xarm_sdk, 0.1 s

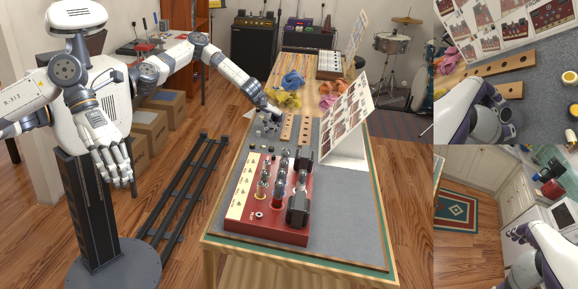R 524 -167 336, 0 0 -100, 100 0 0, 96, tips 15 -12 123, 21 106 124, 4 106 125, -13 107 122, -28 104 102. L 356 668 58, 0 -1 -100, -49 -87 1, 13, tips 15 -28 125, 15 -68 126, 6 -43 74, -10 -40 66, -21 -39 60. Base. Camera 1146 -461 788, -61 61 -51, 70 71 2
right.set_servo_cartesian([523.6, -166.5, 336.4, -180.0, 0.0, 90.0])
right.set_gripper_position(850)
right.move_thumb(14.9, -12.0, 123.1)
right.move_index(21.1, 105.6, 124.2)
right.move_middle(4.0, 106.3, 125.3)
right.move_ring(-12.5, 106.7, 121.6)
right.move_little(-28.1, 104.4, 102.2)
left.set_servo_cartesian([356.0, 667.6, 58.2, 179.4, -0.4, -29.2])
left.set_gripper_position(112)
left.move_thumb(15.0, -27.8, 124.8)
left.move_index(15.2, -67.7, 125.7)
left.move_middle(6.3, -43.1, 74.0)
left.move_ring(-9.8, -40.3, 65.7)
left.move_little(-21.3, -39.0, 59.7)
base.move(0.0, 0.0, 0.0)

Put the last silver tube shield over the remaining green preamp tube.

right.set_servo_cartesian([523.7, -166.5, 336.4, -180.0, 0.0, 90.0])
left.set_servo_cartesian([356.1, 667.7, 58.2, 179.4, -0.4, -29.2])
left.set_gripper_position(0)
left.move_thumb(14.9, -30.4, 124.7)
left.move_index(15.2, -63.2, 125.5)
left.move_middle(6.2, -43.2, 74.2)
left.move_little(-20.6, -39.3, 59.9)
base.move(-0.1, 0.2, 0.0)
